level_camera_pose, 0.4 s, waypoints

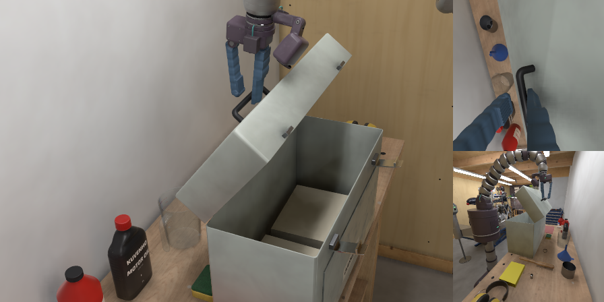R 34 582 1191, -9 99 9, 88 12 -45, 31. Camera 1061, -3 52 85, 100 5 0
R509646548491599509588512455031

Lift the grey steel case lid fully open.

R501648551497600503589504455031
